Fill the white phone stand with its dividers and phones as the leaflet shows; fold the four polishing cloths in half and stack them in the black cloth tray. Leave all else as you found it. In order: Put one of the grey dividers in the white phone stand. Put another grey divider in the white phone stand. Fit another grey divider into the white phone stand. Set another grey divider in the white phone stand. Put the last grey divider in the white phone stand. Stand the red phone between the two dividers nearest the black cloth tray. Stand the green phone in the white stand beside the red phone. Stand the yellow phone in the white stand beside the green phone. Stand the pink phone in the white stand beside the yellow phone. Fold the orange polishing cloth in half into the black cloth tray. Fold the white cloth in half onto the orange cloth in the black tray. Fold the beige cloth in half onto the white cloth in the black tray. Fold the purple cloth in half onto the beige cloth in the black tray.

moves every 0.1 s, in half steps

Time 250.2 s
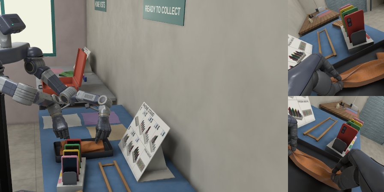C516 R403685655528596503531494405000t514540623i517553625m507545563r490543555l478542550e364608611 L442689661476596486469506595001t516471624i519456623m506455563r490457555l478458551e387646739

R491520519506500503500 L494514514504500502500
R492520518506500503500 L494512514506500503500
R492520518506500500500 L492512512507500502500
R492520518506500500500 L492514512506500500500
R491520519506500503500 L492512512504500502500
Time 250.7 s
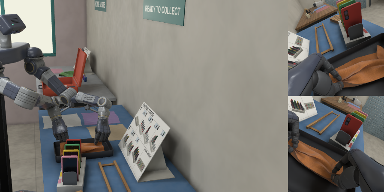C516 R401691660526596508531500405000t514540623i517553625m507545563r490543555l478542550e365613613 L440693665474596491469501595001t516471624i519456623m506455563r490457555l478458551e386648741

R491520519506500503500 L492512512506500503500
R492522518507500502500 L492514512507500502500
R492520515506500500500e494528500 L494514511507500502500
R494516514504500502500e493528498 L495510510
R495512510504500502500e492526500 L495506507503500500500
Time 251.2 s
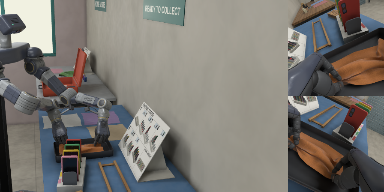C516 R399696665524596513531505405000t514540623i517553625m507545563r490543555l478542550e365620614 L439696668472596495469496595001t516471624i519456623m506455563r490457555l478458551e386649741

R497506506e494516500
hold
hold
hold
hold
R497492503 L498492504
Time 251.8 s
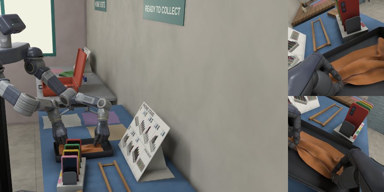C516 R399697665524596514531506405000t514540623i517553625m507545563r490543555l478542550e364622614 L439696668473596496469495595001t516471624i519456623m506455563r490457555l478458551e386649742

R498484504499500499500 L497486508
R497478506 L495480513497500500500
R495472507497500500500 L495472515
R497464508496500498500 L493466520497500500500
R498458510496500498500e511482509 L493462522496500498500
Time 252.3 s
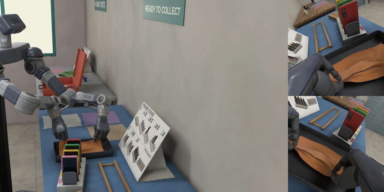C516 R399691666525596512531504405000t514540623i517553625m507545563r490543555l478542550e365620615 L438691671473596495469496595001t516471624i519456623m506455563r490457555l478458551e385651745

R497458511496500498500e512478510 L493460522
R497456511e510480508 L493460522497500500500
R497456511497500500500e510480508 L493460522
R495458513 L495460521
R495458513 L493458520499502499500e508494517
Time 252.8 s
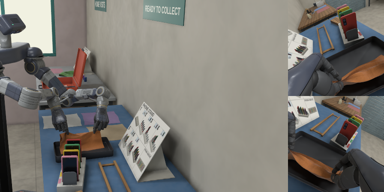C516 R398678669526596509531501405000t514540623i517553625m507545563r490543555l478542550e368614617 L437679677474596492468499595001t516471624i519456623m506455563r490457555l478458551e385653750

R497456514 L493460520
R497456514 L495460521
R497460514e508482509 L493460520
R497464511e509466510 L494466517
R497470511e511454515 L494472514
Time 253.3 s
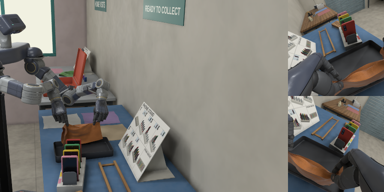C516 R398667673526596509531501405000t514540623i517553625m507545563r490543555l478542550e370608620 L436669682474596492469500595001t516471624i519456623m506455563r490457555l478458551e387652753

R497476508e506458513 L497478511
R497484506e504472510 L497484508
Re501484504 L498492504
L499496501
hold
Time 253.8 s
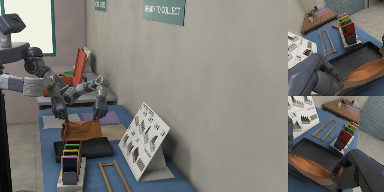C516 R397663674526596509531501405000t514540623i517553625m507545563r490543555l478542550e371601621 L435666684474596492469500595001t516471624i519456623m506455563r490457555l478458551e387650754

R499498501
hold
hold
hold
hold
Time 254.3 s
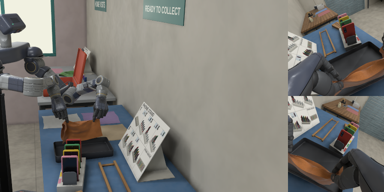C516 R397663674526596509531501405000t514540623i517553625m507545563r490543555l478542550e371601621 L435665684474596492469500595001t516471624i519456623m506455563r490457555l478458551e387650754

hold
R499506496 L500506497
R499512493 L500512494
R501518489 L501518489
R502522487 L502522487
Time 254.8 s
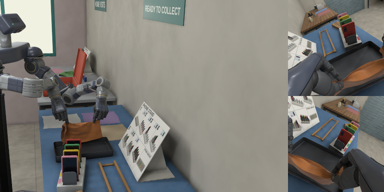C516 R398666672526596509531501405000t514540623i517553625m507545563r490543555l478542550e370602620 L436668682474596492469500595001t516471624i519456623m506455563r490457555l478458551e387651753

R503522486499500499500 L502524487
R503524486 L503522486
R503522486 L502522485497498500500
R504522483499500499500 L502520485
R502520482496500498500 L502520485496500498500
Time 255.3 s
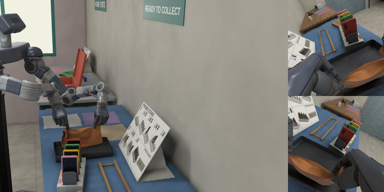C516 R399672668526596508531500405000t514540623i517553625m507545563r490543555l478542550e369605617 L437674678474596490468501595001t516471624i519456623m506455563r490457555l478458551e386651751

R502520482 L504518483
R505520482497502500500 L504518483497500497500
R505520482496500498500e496502493 L504518483497500497500
R502520482e496498496 L502518485496500498500
R502518482496500498500 L502518485496500498500
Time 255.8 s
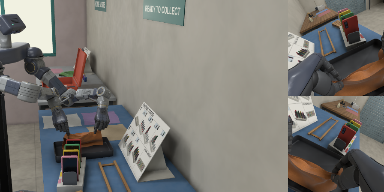C516 R401678663527596505531496405000t514540623i517553625m507545563r490543555l478542550e367607615 L439680673475596488469504595001t516471624i519456623m506455563r490457555l478458551e386652749

R505516482496500498500 L504516483496500498500
R504518480496500498500 L504518483496500498500
R504520480496500498500 L504518483496500498500
R504520483496500498500 L502516482496500498500
R502520482494500497500 L504516483494500497500
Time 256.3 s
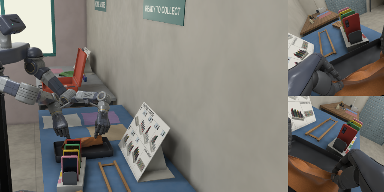C516 R402683658528596502531492405000t514540623i517553625m507545563r490543555l478542550e366608614 L440685669476596485469507595001t516471624i519456623m506455563r490457555l478458551e385652746

R504520480494502497500 L505516485494498497500
R505518482496502498500 L502516485493498498500
R504518483496500498500 L502516485494500500500
R502520482493498498500 L504518483494500497500
R504520480493500498500e492526494 L504516483494500497500
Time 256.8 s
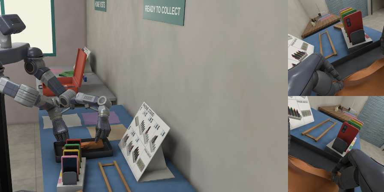C516 R404689652530595496531487406000t514540623i517553625m507545563r490543555l478542550e365611613 L442690663478595479469514594001t516471624i519456623m506455563r490457555l478458551e385652743

R505520482493500498500e489530491 L502516485493500498500
R504520483494500497500e488532492 L504514483493500498500
R504520483494500497500e486532491 L504516483494500497500
R504518483493500498500e490526495 L502516485494500497500
R505518482493500498500e492520497 L503516486493500498500
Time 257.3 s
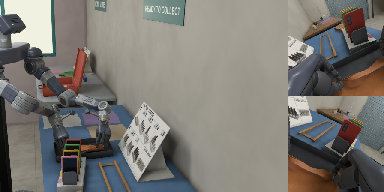C516 R406695646532594491531481407000t514540623i517553625m507545563r490543555l478542550e362619611 L443695658480594474469519593001t516471624i519456623m506455563r490457555l478458551e384650740

R504516483494500497500e490520495 L503512486493500498500
R502514485494500497500e490520495 L502510487494500497500
R502510490496500498500e492518497 L500506492
Re496508498 L500502497499500499500
R500500500 L499500501499500499500
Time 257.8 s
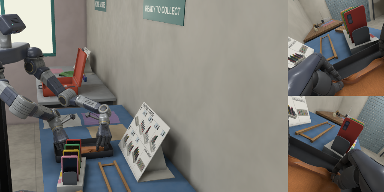C516 R407698643533593487530476408000t514540623i517553625m507545563r490543555l478542550e360623610 L444697655481593470470524592001t516471624i519456623m506455563r490457555l478458551e385649737

hold
hold
hold
Rt503512495i502488495r500500501l500500501 Lt500484495i501511494r500500501
Rt502504498i501497498m500499503r500498504l500500503 Lt500490497i500500499m500501504r500500503l501501503
Rt501492500i499508500m500499504r500497508l501498507 Lt499499499i497484502m500502507r500502508
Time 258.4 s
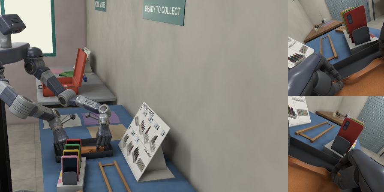C516 R407698643533593487530476408000t514540623i517553624m507545564r490543557l478542551e360623610 L444697655481593469470524592000t516470624i519455623m506455564r490457557l478459551e385649738

Rt501487501i498514501m499500507r500498505l501498505 Lt499503500i496478502m500500506r500502505l501502507
Rt500486501i497514501m499500505 Lt499506501i496479501m500500506r500501503l500501504
Rt500492501i499508501r500500502l500500502 Li498489500m500500505r500500502
Rm500500502 Lt500502500i500497500l500500502
Rm500500502r500500502 Lr500500502
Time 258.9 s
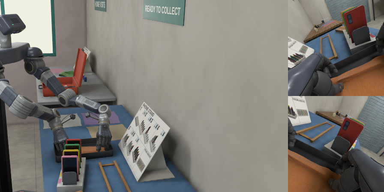C516 R407698643533593487530476408015t515526624i515568626m506544571r490541564l478540558e360623610 L444697655481593469470524592015t515474624i515432625m507456574r490459564l478461558e385649738

Ri500499500m500500502r500500502l500500501 Lr500500502
R497500503m500500502 Ll500500501
R496498504m500500502l501500501 L499498499r500501501
R497498506r500500501 L500498497r500501501
R498496504l501499501 L500496494
R499494501 L500492494
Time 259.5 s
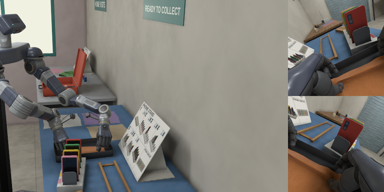C516 R407698643533593487530476408014t515526624i516567625m506544574r490540566l479539559e360624610 L444697655481593470470524592015t515474624i515432625m507456574r490460566l478461559e385648737

R497488500 L500486494
R497480500 L499480496
R499474501 L499474499
R499468501 L497468503
R498466504 L495466507
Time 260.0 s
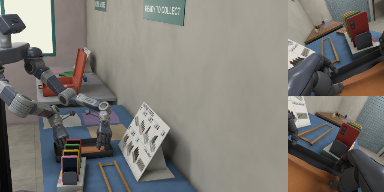C516 R407692643533593487530476408014t515526624i516567625m506544574r490540566l479539560e360621609 L445691653482593470470524592015t515474624i515432625m507456574r490460566l478461559e385647737

R497468506 L495468510
R497474506e506484503 L497474508
hold
hold
hold
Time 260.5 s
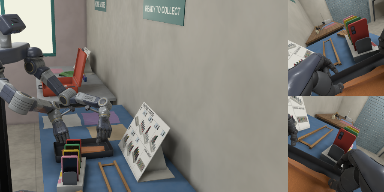C516 R406687644533593487530476408014t515526624i516567625m506544574r490540566l479539560e360618608 L444686655482593470470524592015t515474624i515432625m507456574r490460566l478461559e385648739

hold
hold
R495496510t500498500i500503500 L494494511501500501500t500504500i500497500
R493492520503500500500t500489500i500511500 L492492521504500502500t500512500i500488500
R490488528507500502500t500481500i499519500 L489490532506500503500t500520500i500481500
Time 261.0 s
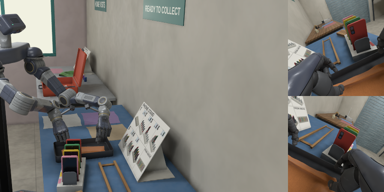C516 R406686647533594488530478407024t515520625i516575626m506544574r490540566l479539560e361619609 L443685658481594471470522593026t515481624i515424625m507456574r490460566l478461559e385649740

R488486535508500503500t500481500i499518500 L487486539507500502500t500518500i500483500
R485484540508500503500 L484484545508500503500t500511500
R485482546508500503500e513504515 L484484547508500503500
R484480547508500503500e516504521 L482484549511500503500
R484480547510500502500e513506518 L482482549511500503500
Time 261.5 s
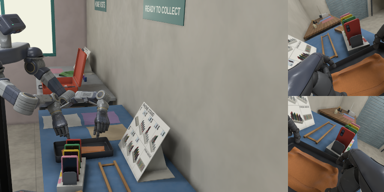C516 R402681659530595496531487406048t515504625i515589626m506544574r490540566l479539560e364620613 L439681670478595479469513594047t515496624i515411625m507456574r490460566l478461559e383654748

R485484540510500502500e511506517 L484484545508502503500
R488486535508500503500 L486486538508502503500
R490490528506500503500 L489490529
R492494521504500502500 L492492521504500502500
R495496510 L494496511
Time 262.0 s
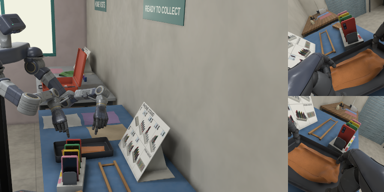C516 R399679667528596502531493405048t515504625i515589626m506544574r490540566l479539560e366622617 L436678679476596485469507595047t515496624i515411625m507456574r490460566l478461559e382656752

hold
hold
L500498500
Rt500503500i500497500 Lt500495500i500505500
R502498496t500504500i500496500 L502498496t500494500
R503498489503500500500t500504500 L503498489503500500500t501483500i501516500m500500498r500499498l501500498
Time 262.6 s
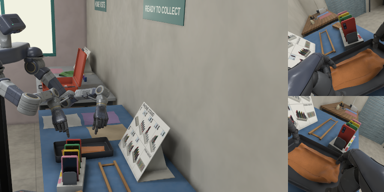C516 R399678666528596502531493405044t515506625i515587626m506544574r490540566l479539560e366622617 L437678679476596485469507595042t515492624i515415625m507456574r490460566l478461559e383656752

R505500482t500501500i501500500 L505498482504500502500t500496500i500504500m499500500r500499500l501500500
R508500476504500502500t500508500i501493500m500500499r500500499l500500499 L507498478504500502500t500502500i500497500m500500501r500500501
R510498472506500503500t500502500i500499500m500499500r500499500l500501500 L510498472504500502500i499493500
R512498465507500502500t500507500i500493500r500500499l500500499e475482466 L513498467506500500500
R513498461507500502500t500498500i500502500m500500501r500500501l500500501 L514498462507500502500
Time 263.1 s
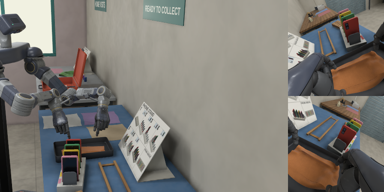C516 R402678659527596507531498405036t515512625i515582626m506543574r490540566l479539559e360619609 L439678672474596489469502595039t515490624i515416626m506456574r490460566l479461559e387649746

R515498460507500502500 L516498458507500502500
R514498462506500500500 L516498461507500502500
R512498465506500500500 L513498467506500500500
R511498471504500502500 L511498474506500500500
R508498476504500502500r500500499 L510498478
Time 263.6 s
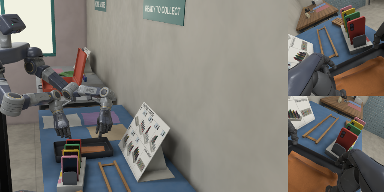C516 R406678649525596512531504405039t515510625i515584626m506544574r490540567l479539560e352617601 L444678662472596496469495595039t515490624i515416626m507456574r490460566l479461559e391637736

R506498483 L506498483503498500500
R503498489503500500500 L503498489
hold
L497498500
hold
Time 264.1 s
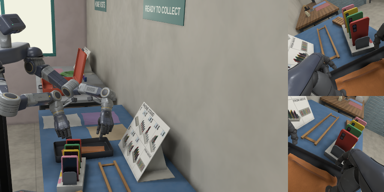C516 R408678647524596515531507405039t515509625i515584626m506544574r490540566l479539560e349617599 L445678659472596497468494595039t515490624i515416626m507456574r490460566l479461559e392632732

hold
R499500501 L499500501
R499510501e503504500 L499508501e504504502
R499526501e503520500 L499524501e504520502
R499540501e501538501 L500540503e501534499
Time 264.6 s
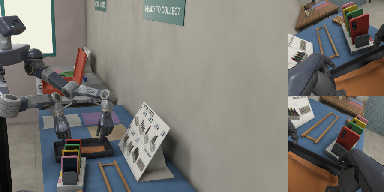C516 R407682647524596514531506405039t515509625i515584626m506544574r490540566l479539560e350619599 L445682659472596497468494595039t515490624i515416626m507456574r490460566l479461559e392635733

R499548501e501546501 L499548501e500540497
R499546501e500544500 L497546503e500540497
R499536501e500538500 L497538503e500536497
R499532501e500534500 L499532501e501532499
R497526500e501530499 L499524501e503532500
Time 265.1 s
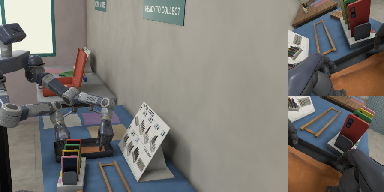C516 R408693647524596515531506405039t515509625i515584626m506544574r490540566l479539560e350630599 L445693659472596497469494595039t515490624i515416626m507456574r490460566l479461559e392645732

Re501518499 L497510503e504522502
Le503508500
hold
hold
hold
R500506500504500502500 L499508501
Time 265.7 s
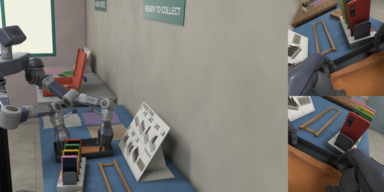C516 R407694647524596514531506405039t515509625i515584626m506544574r490540566l479539560e350632599 L445694659472596497468494595039t515490624i515416626m507456574r490460566l479461559e392648733

R500510500510500502500 L497514500
R500512500508500503500 L497516500
R499514499 L497516500
R499514499 L499514501
R499510501 L499510501
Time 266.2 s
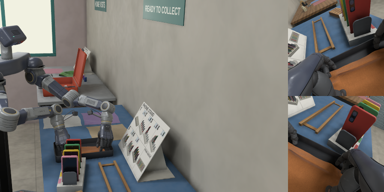C516 R408698646522596519531512406039t515509625i515584626m506544574r490540566l479539560e347635597 L445698659472596497468494595039t515490624i515416626m507456574r490460566l479461559e392649732

R499504501
hold
hold
Rt500503500i500497500 L499500501t500495500i500504500
Rt500504500i500496500 Lt500494500
R498500504t500504500i500496500 Li500505500
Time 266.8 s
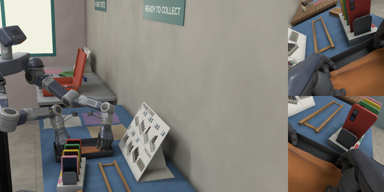C516 R408698646522596519531512406036t515511625i515581626m506544574r490540566l479539560e347635597 L445699659472596497468494595034t515487624i515419626m507456574r490460566l479461559e392649732

Rt500504500i500495500 Lt500496500i500505500
Rt500503500i500495500 Lt500497500i500505500
Rt500504500i500495500 Lt500497500i500505500
Rt500504500i500495500 Lt500496500i500506500
Rt500504500i500494500 Lt500496500i500506500
